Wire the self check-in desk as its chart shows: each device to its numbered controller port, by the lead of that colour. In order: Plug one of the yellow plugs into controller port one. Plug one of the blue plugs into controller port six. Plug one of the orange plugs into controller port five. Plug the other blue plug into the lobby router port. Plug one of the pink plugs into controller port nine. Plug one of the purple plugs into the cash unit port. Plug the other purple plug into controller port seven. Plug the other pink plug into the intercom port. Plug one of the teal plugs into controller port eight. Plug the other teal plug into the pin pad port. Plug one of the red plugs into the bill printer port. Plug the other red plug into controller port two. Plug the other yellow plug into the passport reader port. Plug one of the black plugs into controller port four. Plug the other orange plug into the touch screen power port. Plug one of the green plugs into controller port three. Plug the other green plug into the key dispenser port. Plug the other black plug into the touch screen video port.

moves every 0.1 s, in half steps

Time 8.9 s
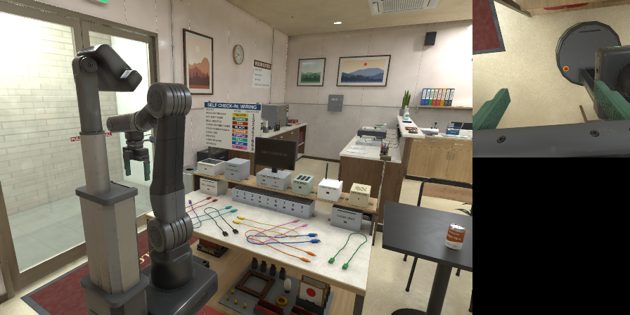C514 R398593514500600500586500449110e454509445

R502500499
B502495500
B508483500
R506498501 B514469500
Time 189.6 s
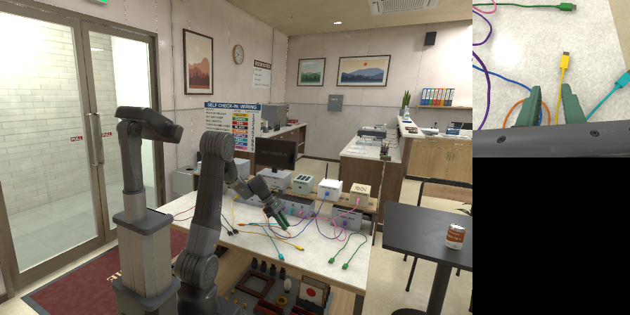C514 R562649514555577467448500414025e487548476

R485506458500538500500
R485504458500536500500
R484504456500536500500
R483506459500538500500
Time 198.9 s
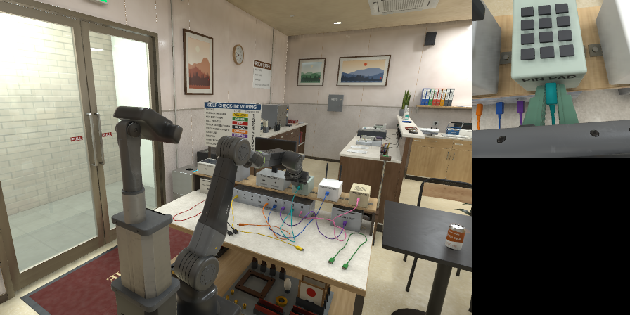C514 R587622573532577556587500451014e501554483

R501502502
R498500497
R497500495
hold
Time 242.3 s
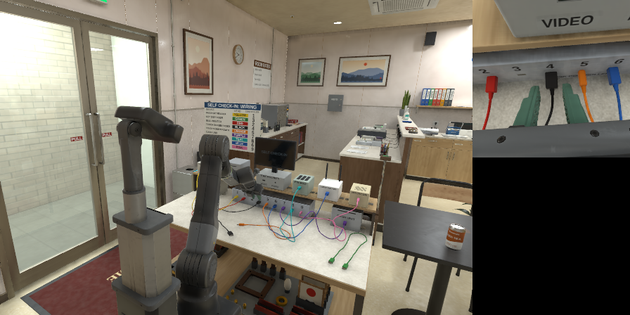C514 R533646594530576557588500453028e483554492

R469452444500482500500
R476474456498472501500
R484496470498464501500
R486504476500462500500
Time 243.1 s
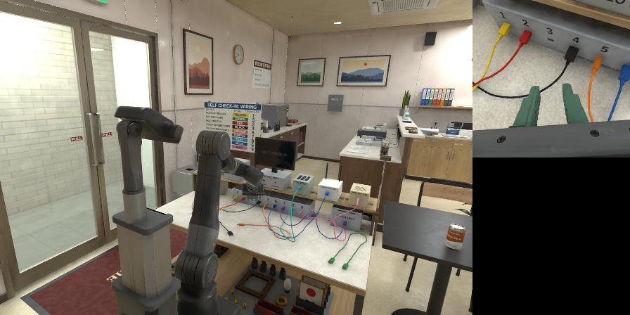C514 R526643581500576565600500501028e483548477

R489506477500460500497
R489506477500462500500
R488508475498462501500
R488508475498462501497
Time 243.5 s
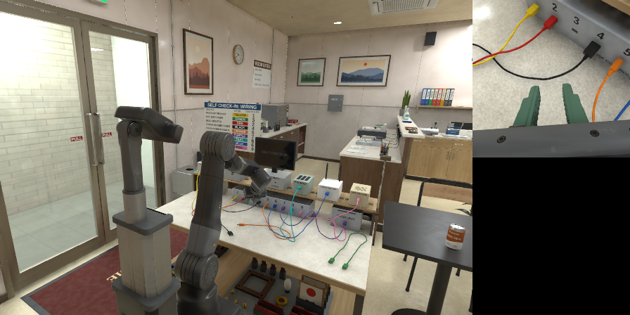C514 R523645576481577561596500529026e487548477

R489508474500462500500
R489508474500462500500
R489508474500462500500
R489508474500462500500
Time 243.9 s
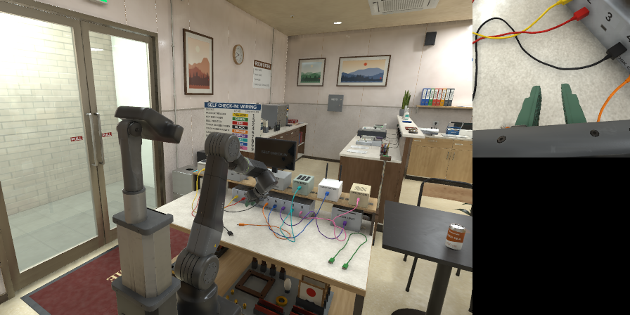C514 R521647570465577554584500555025e491550479

R488506472500462500500
R488506472500462500500
R488508472500462500500
R491508473500462500500
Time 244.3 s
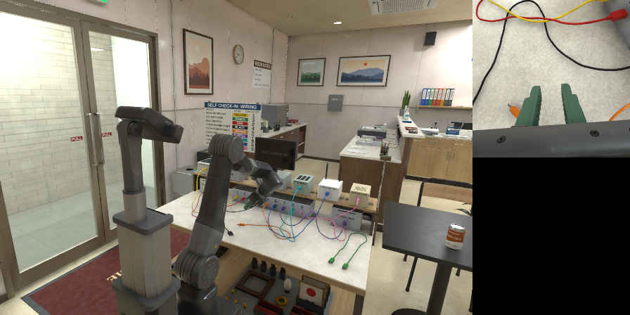C514 R519649565451577542564500576025e494551482

R491508473500464500500
R490508471500464500500
R490506471500462500500
R490508471498462501500
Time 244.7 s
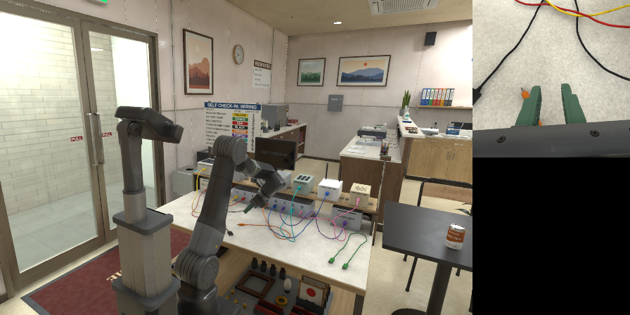C514 R517651559441577526541500591025e497554486

R492508470500462500497
R492508470500462500500
R492508470500464500500
R493506472500466500500
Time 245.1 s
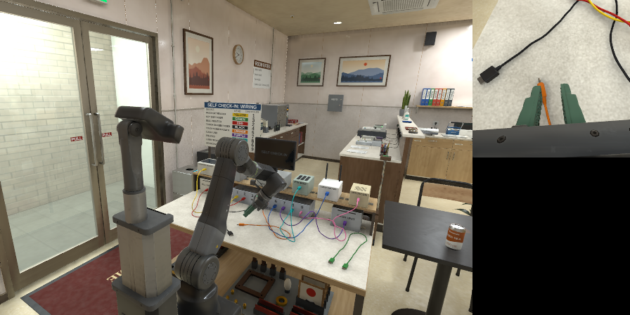C514 R515653553436577510514499599022e499556489

R495504475500470500500
R495504484500478500500
R497502490500486500500
hold
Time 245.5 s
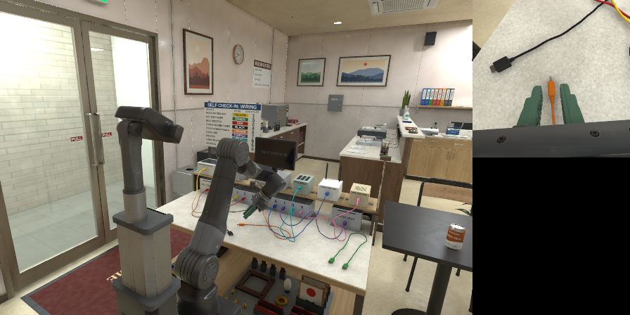C514 R515653550436577500500499600022e500557492

hold
hold
R487514498
R479530496
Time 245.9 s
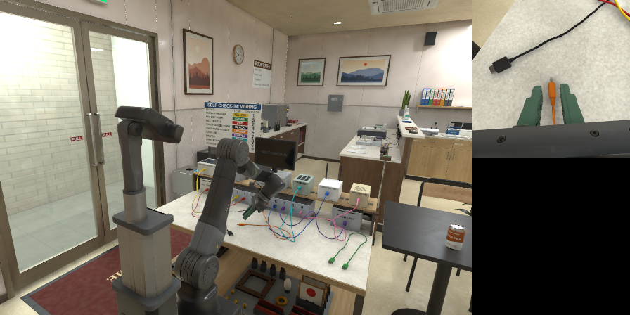C514 R513656550436577500500500600022e500557492

R480538498
R486536499
R490532499
R496526498
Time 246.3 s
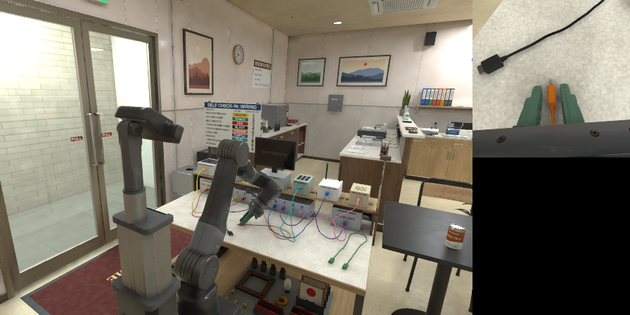C514 R511663550436577500500500600022e500559495

R499516498
hold
R499500498
R499500498500500500477
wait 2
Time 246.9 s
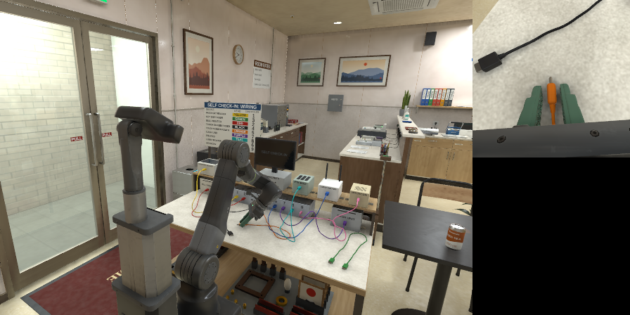C514 R511665550436576500500500600022e501559496

hold
hold
hold
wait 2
R499466498500502500500
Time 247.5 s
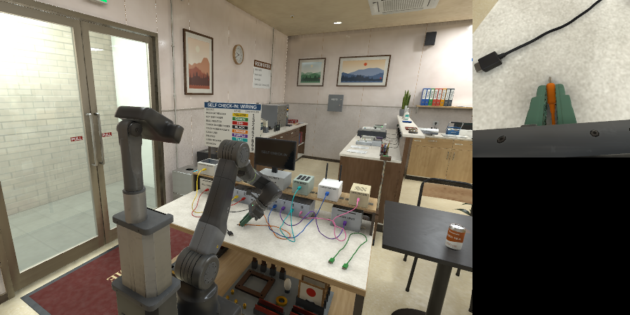C514 R511665550436576500500500600011e501559496

R500434500500504500500
R505416504500512500500
R511420510500524500500
R515442514500532500500
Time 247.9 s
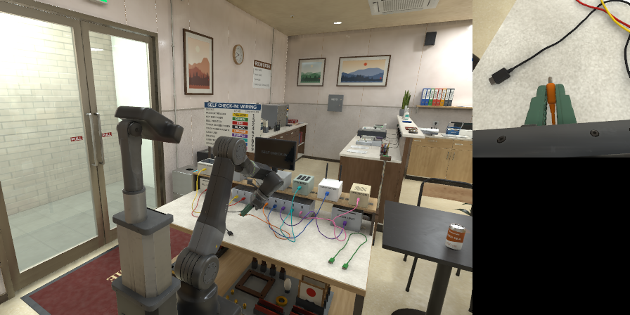C514 R512649551436577506510500600011e497554488

R518466515500536500500
R520480518500538500500
R519482517500538500500
R518482515500538500500
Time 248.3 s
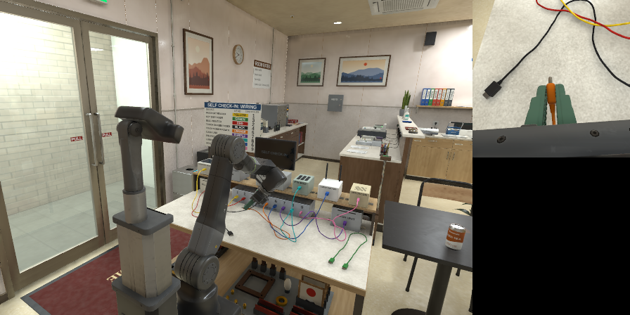C514 R516643555440577523537500593011e495552482

R518482515500538500500
R521482516500538500500
R521482516502538499500
R521482516502538499500
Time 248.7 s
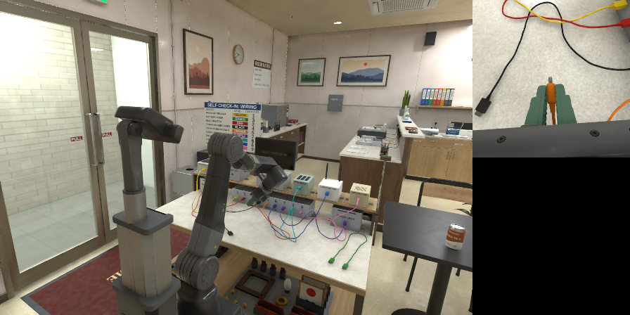C514 R521640559449577539561500579011e493550477

R521482516500538500500
R523482515500538500500
R521482513500538500500
R521480513500538500500
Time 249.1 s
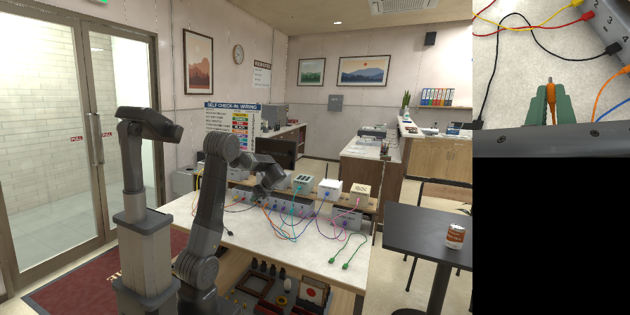C514 R526636562462576552581501558011e490548472

R523482515499538498500
R523482515501538497500
R521482513502538499500
R523482512500538500500
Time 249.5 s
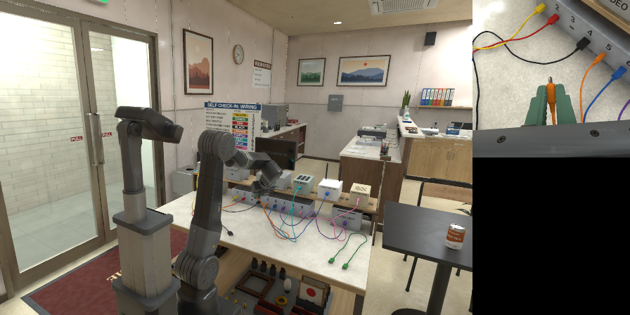C514 R531632565479576561594500533011e486546468

R523482512500538500500
R523482512499538498500
R523480512499538498500
R523482512502538499500
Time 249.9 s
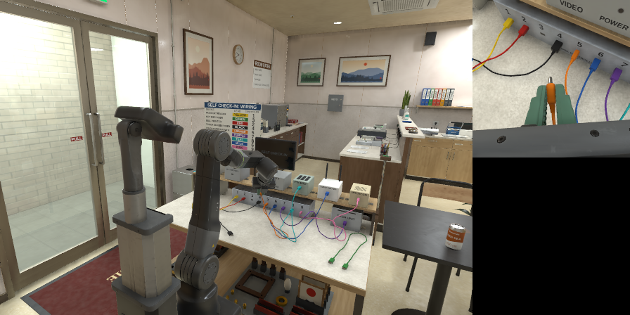C514 R536629568497577564600500505011e483545466

R524482509502538499500
R524482509500538500500
R524482509500540500500
R524482509500540500500
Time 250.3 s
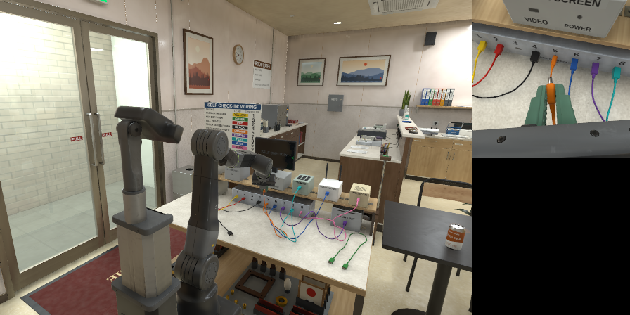C514 R542625570515577562597500476011e481545465

R523482512502538499500
R531486526501532497500
R535490540500526500500
R535498547500516500500
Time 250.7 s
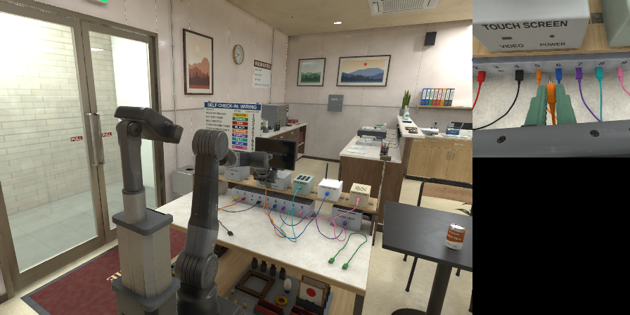C514 R548622576530577557589500453011e482546471

R527502542500508500500
R515500526
hold
hold
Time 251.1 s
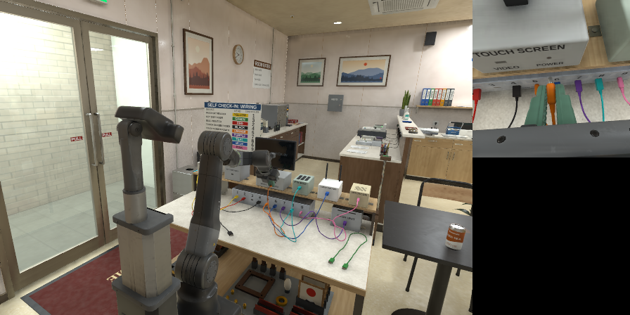C514 R552622582532577556587500450011e484548477

hold
R505498509
R512498521
R514498524
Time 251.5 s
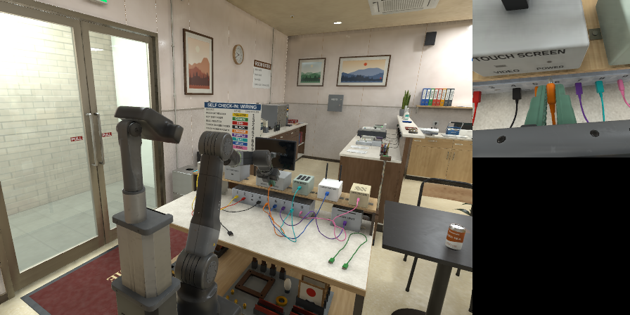C514 R553622585532577556587500450011e485549479

R512498521
R511498519
R510498517
R510500517
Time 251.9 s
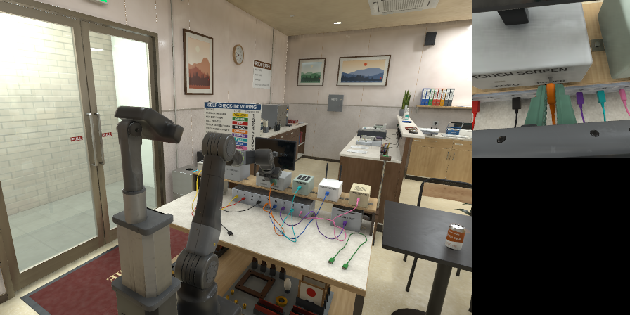C514 R556622589532577556587500450011e487551483

R511504519
R510504517
hold
hold
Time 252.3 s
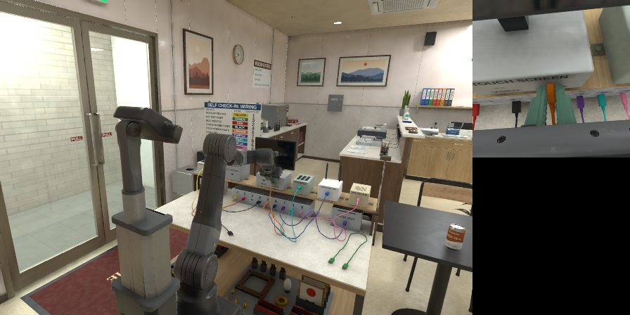C514 R557622591532577555587500450011e488552486

R501502502
R498500497
R497498495
hold
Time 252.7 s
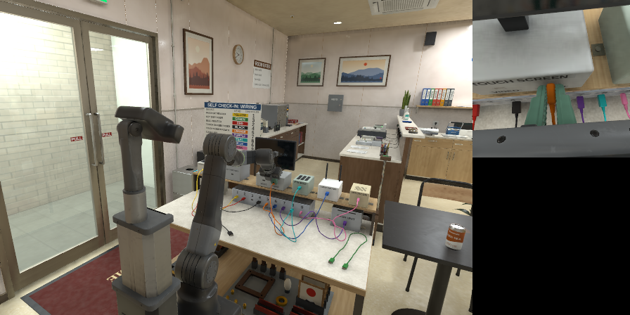C514 R557622591532577556587500450011e488551485

hold
R497498495500500500516
hold
hold
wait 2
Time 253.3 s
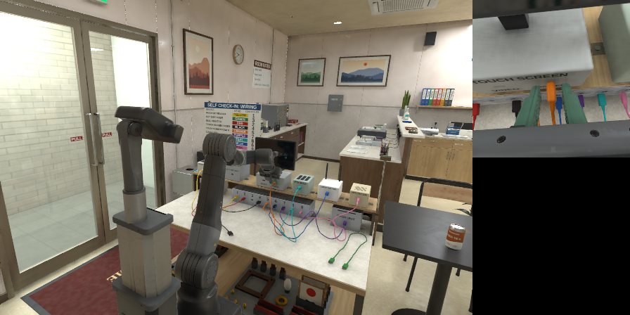C514 R557622590532577556587500450027e488551484

hold
R494492485
R478476459
R473466435500508500500
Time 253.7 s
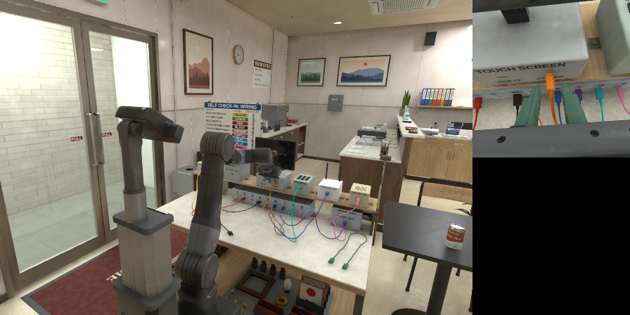C514 R554619585532577556586500450027e486549480

R481470421500520500500
R498484425498530501500
R513498439498536501500
R523510449498538501500
